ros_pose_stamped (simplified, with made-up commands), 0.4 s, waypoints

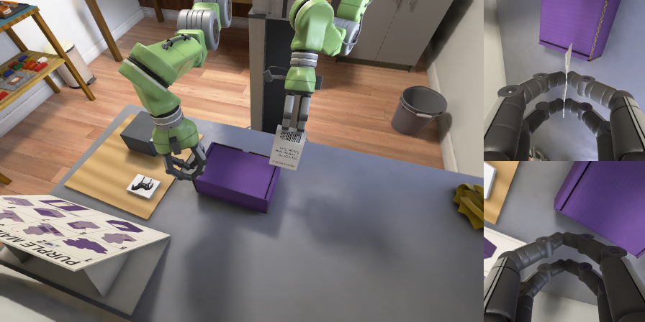R 624 -77 157, 10 13 -99, -52 85 6, 0, tips 18 -7 145, 18 4 145, -18 5 144, -18 -5 144. L 454 135 187, 57 5 -82, -81 -11 -57, 0, tips 19 8 144, 18 -5 143, -18 -7 144, -18 6 144. Base. Camera 896 163 645, -55 -21 -81, -30 95 -4
right_pose: {position: {x: 0.6238, y: -0.0765, z: 0.1571}, orientation: {x: -0.270, y: 0.959, z: 0.048, w: 0.068}}
right_gripper: {position: 0.0000}
right_thumb: {thumb_x: 0.0184, thumb_y: -0.0066, thumb_z: 0.1447}
right_index: {index_x: 0.0184, index_y: 0.0041, index_z: 0.1446}
right_middle: {middle_x: -0.0184, middle_y: 0.0054, middle_z: 0.1441}
right_ring: {ring_x: -0.0184, ring_y: -0.0051, ring_z: 0.1439}
left_pose: {position: {x: 0.4540, y: 0.1350, z: 0.1868}, orientation: {x: -0.716, y: 0.630, z: -0.209, w: 0.216}}
left_gripper: {position: 0.0000}
left_thumb: {thumb_x: 0.0186, thumb_y: 0.0081, thumb_z: 0.1441}
left_index: {index_x: 0.0184, index_y: -0.0053, index_z: 0.1430}
left_middle: {middle_x: -0.0184, middle_y: -0.0066, middle_z: 0.1438}
left_ring: {ring_x: -0.0184, ring_y: 0.0063, ring_z: 0.1439}
base: {forward: 0.0000, left: 0.0000, turn_left: 0.000}

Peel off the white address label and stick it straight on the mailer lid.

right_pose: {position: {x: 0.6230, y: -0.0766, z: 0.1570}, orientation: {x: -0.270, y: 0.959, z: 0.048, w: 0.068}}
right_thumb: {thumb_x: 0.0184, thumb_y: -0.0086, thumb_z: 0.1449}
right_index: {index_x: 0.0184, index_y: 0.0050, index_z: 0.1454}
right_middle: {middle_x: -0.0184, middle_y: 0.0064, middle_z: 0.1449}
right_ring: {ring_x: -0.0184, ring_y: -0.0071, ring_z: 0.1447}
left_pose: {position: {x: 0.4627, y: 0.1210, z: 0.2008}, orientation: {x: -0.697, y: 0.631, z: -0.230, w: 0.251}}
left_thumb: {thumb_x: 0.0186, thumb_y: 0.0053, thumb_z: 0.1429}
left_index: {index_x: 0.0184, index_y: -0.0012, index_z: 0.1413}
left_middle: {middle_x: -0.0184, middle_y: -0.0015, middle_z: 0.1415}
left_ring: {ring_x: -0.0184, ring_y: 0.0006, ring_z: 0.1416}
base: {forward: 0.0000, left: 0.0001, turn_left: 0.000}
